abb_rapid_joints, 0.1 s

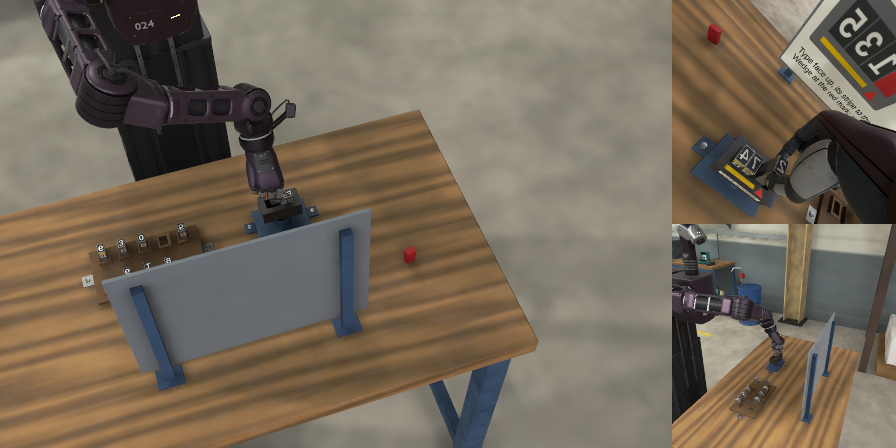R joints 93 2 -116 98 -119 72 -69, 451 96 109, -17 1 -98, 98 -8 -17, 7, tips 13 26 104, 14 53 105, 5 38 53, -8 36 47, -18 35 43. Torso joints 764. Base. Camera 1457 -175 1461, -54 21 -82, 39 92 -1
MoveAbsJ [92.6,1.8,-116.0,98.0,-119.2,71.7,-68.9], vmax, fine, tool0;
g_MoveTo 7.3;
Set_thumb [13.3,25.6,103.9];
Set_index [13.6,53.1,104.9];
Set_middle [5.3,37.9,53.0];
Set_ring [-8.1,35.7,47.3];
Set_little [-18.1,34.8,42.5];
Set_torso [764.1];
Set_base [0.0,0.0,0.0];

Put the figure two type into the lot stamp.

MoveAbsJ [92.1,1.5,-116.2,97.4,-119.5,71.5,-68.9], vmax, fine, tool0;
g_MoveTo 0.0;
Set_thumb [14.7,37.5,100.1];
Set_index [15.1,41.4,100.9];
Set_ring [-8.2,35.0,47.1];
Set_little [-17.9,34.8,42.4];
Set_base [0.0,0.1,0.0];
